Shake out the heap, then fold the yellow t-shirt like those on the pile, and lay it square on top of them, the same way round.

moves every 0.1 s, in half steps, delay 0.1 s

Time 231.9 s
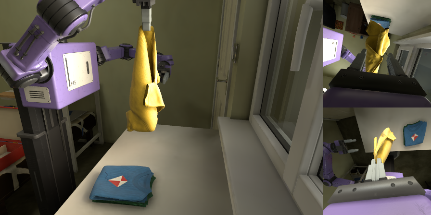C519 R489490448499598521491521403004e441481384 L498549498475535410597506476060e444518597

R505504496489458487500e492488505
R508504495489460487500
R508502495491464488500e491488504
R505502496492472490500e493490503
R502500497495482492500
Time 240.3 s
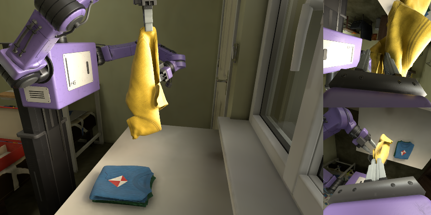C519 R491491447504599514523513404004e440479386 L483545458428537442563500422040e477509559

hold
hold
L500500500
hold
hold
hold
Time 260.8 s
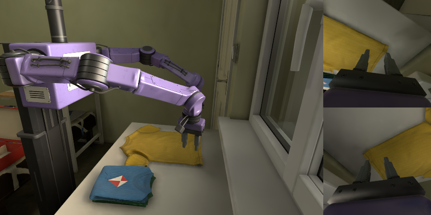C519 R530601426506599515412498547040e455516386 L542602488500599483599502512044e482518548

R402480493496542507500 L413482537506454506500
R402484493496542507500 L410488537506454506500
R406488493496540507500 L413490537506454506500e471454557
R411494493496540507500 L417494534506454506500e473464549
R415498494496540507500 L423498531507452504500
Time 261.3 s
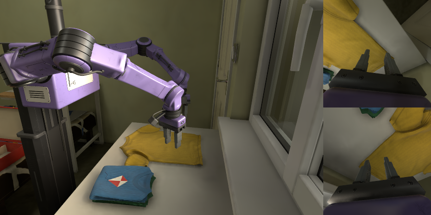C519 R511598424506599510429497570040e447503376 L525599495502599487590504543044e476507560

R420500494494542506500 L429500530507452504500
R425502493494542506500e478456494 L431504529507452504500
R425504493496542507500 L433506530506454506500
R427506494496542507500 L431508529506454506500
R427508494496542507500 L433510530507454504500e482478519
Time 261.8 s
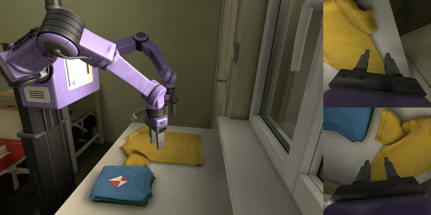C519 R496598423505600506452497588040e443493375 L511600501502600492571504570044e472501566

R427510494494540506500 L434512528507454504500e484480516
R427512494494540506500 L432516527507454504500e486482512
R425516493496540507500 L432520527507452504500e488484509
R428518492496540507500 L434522528507454504500
R437518493496536507500 L443522524507460504500
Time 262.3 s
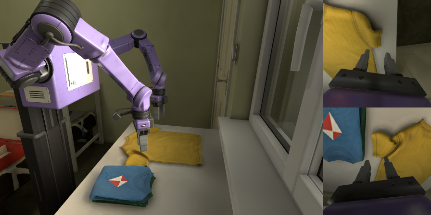C519 R481601421502600502478499598040e440486377 L498603507502600497545502589044e469497569

R451516496497528505500 L455518520504468505500
R469510498498518503500 L471512513
hold
R494502499
hold
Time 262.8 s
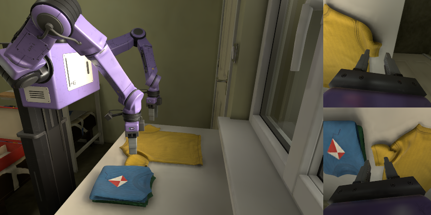C519 R475603421500600500491500600040e440484380 L492605509500600499532501595044e468496569

L498500499
hold
R500502500 L500502500
R500512500 L500510500
R500524500e512516503 L500520500
R500542500e523526509 L500536500
R501558498e530534513 L500550500
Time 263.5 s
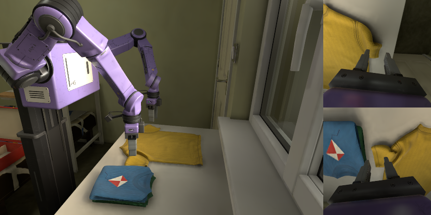C519 R475606421499600500491500600040e441486380 L492608509500600499533501595044e469497568

R499568497e534540518 L500558500
R499570497e534544518 L500560500
R499562497e527540516 L502552501
R498548499e521532512 L499542502
R500530500 L499526502
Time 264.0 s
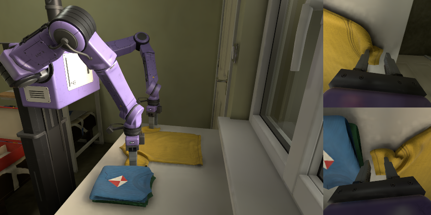C519 R475618420499600500491500600040e447492383 L492618509500600499533501595044e473502565

hold
R500506500
hold
hold
R500502500500500500460 L500506500503500499460
L500506500503500499460
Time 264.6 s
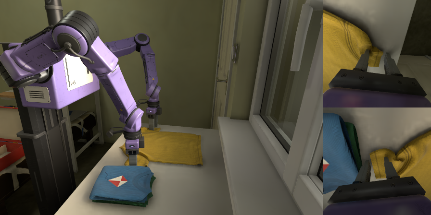C519 R475620420500600500491500600040e448495384 L492620509500600499532501595044e474504564

L501506503503500499468
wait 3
L501506503
hold
hold
L500500500
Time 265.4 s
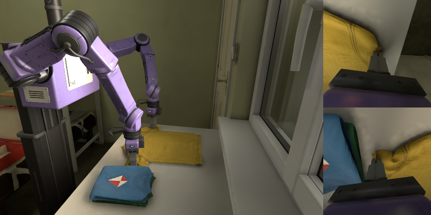C519 R475620420500600500491500600004e448495384 L492620509500600499532501595003e474504564

L499488497500498500500
L498472487500496500500
L497454477500494500500e493478500
L494444466503492499500
L494440459504490500500
L493442454505490499500
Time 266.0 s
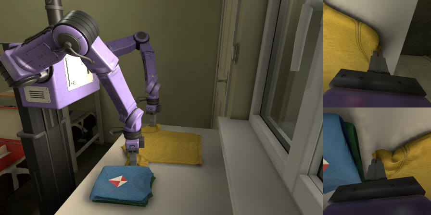C519 R475620420500600500491500600004e448494384 L492613505501600500529500596003e473499562

L491444448507488500500
L490452443507488500500
L490460438508486498500e509470438
L491474437508486498500
L491486434508486498500
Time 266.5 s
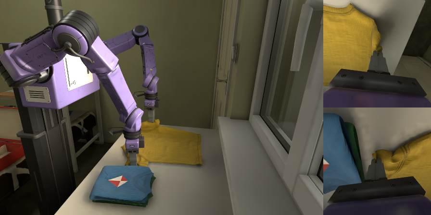C519 R475620420500600500491500600004e448495384 L490603495501600505521495598003e474492551

L489498433508486498500
L489506428508486498500
L488510427508486498500e512506409
L488514430508488498500e510512413
L489520433507488497500e509518419
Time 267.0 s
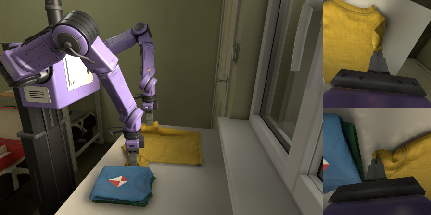C519 R475620420500600500491500600004e448494384 L488603481502599511511489599003e477491534

L490526436507490497500e506522420
L489536437504490498500e506530424
L489542440504490498500e504536428
L491544448502492497500
L494540459502494497500
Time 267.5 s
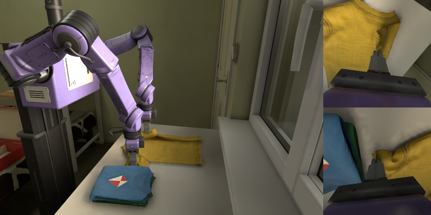C519 R475620420500600500491500600004e448494384 L486609469502599516504484599003e478497519

L496530472501496498500
hold
hold
hold
hold
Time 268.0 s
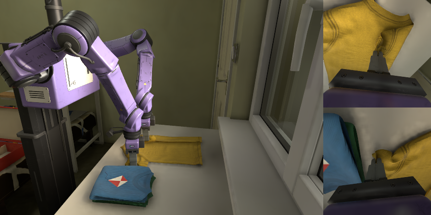C519 R475620420500600500491500600004e448495384 L485614464503599516501484599003e478500514

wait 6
L497502501502504501500
L493504503502508501500
L491506504501514503500
L488506504501516503500
L488506504501516503500
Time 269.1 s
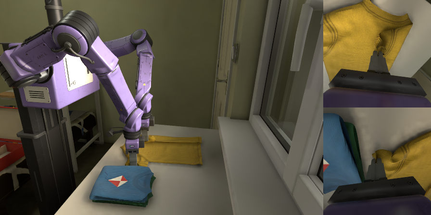C519 R475620420500600500491500600004e448495384 L484614465503599517508483598003e478500514

L489506503501516503500
L492504502
hold
hold
hold
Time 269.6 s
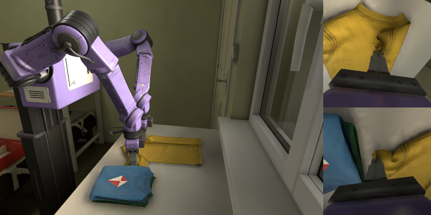C519 R475620420500600500491500600004e448495384 L482615465503599517515483597003e479501514

L500502500500500500533
hold
hold
L500500500
hold
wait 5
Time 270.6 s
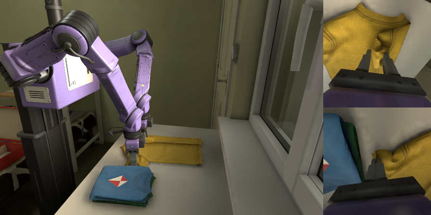C519 R475620420500600500491500600004e448495384 L482615465503599517515483597036e478501514

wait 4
L500500496495500501500
L499500490487500502500e508506526
L497502482476500505500
L497502475468500507500
L495500469464500506500
L494498466461500507500
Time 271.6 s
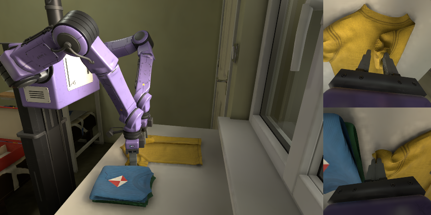C519 R475620420500600500491500600004e448495384 L482616462501600504515496599036e480502521

L494496464459500506500
L495496462459500506500
L494494459462500505500e509526547
L492494458466500506500
L493494461472500504500
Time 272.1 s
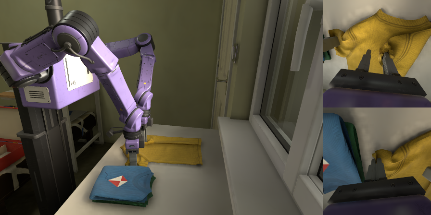C519 R475620420500600500491500600004e448494384 L481615455497597478515523596036e482506530

L496496467477500503500
L496498479
L500500488492500502500
hold
L501500498
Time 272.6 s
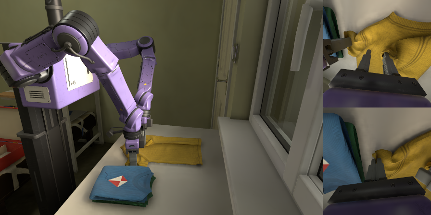C519 R475620420500600500491500600004e448494384 L480614450495594466514534593036e483508532

hold
hold
L499496495495500501500
L497490489487500502500
L498480485482500503500
